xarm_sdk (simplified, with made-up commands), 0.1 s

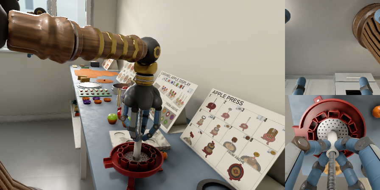R 583 -489 158, 0 0 -100, 74 -67 0, 19, tips 0 -18 178, 19 0 178, 0 20 179, -20 0 178. L 216 600 287, 0 0 -100, 71 -71 0, 195, tips 0 110 179, 110 0 179, 0 -110 179, -110 0 179. Base. Camera 341 -1059 479, 38 88 -28, 93 -36 9
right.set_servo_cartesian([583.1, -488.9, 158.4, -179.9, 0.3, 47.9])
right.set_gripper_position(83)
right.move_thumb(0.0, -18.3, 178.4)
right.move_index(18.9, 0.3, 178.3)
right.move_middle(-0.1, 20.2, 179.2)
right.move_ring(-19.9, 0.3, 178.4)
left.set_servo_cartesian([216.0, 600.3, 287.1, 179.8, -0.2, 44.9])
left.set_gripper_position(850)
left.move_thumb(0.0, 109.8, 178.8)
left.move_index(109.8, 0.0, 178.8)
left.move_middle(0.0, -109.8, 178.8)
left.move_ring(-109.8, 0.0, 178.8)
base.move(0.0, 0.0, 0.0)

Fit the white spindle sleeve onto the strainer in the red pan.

right.set_servo_cartesian([583.3, -489.0, 158.0, -179.9, 0.3, 47.9])
right.set_gripper_position(19)
right.move_thumb(0.0, -14.9, 176.9)
right.move_index(14.9, 0.9, 176.3)
right.move_middle(-0.3, 15.0, 176.9)
right.move_ring(-14.9, 0.3, 176.5)
left.set_servo_cartesian([216.4, 600.2, 287.0, 179.8, -0.1, 44.9])
base.move(-0.1, 0.0, 0.0)
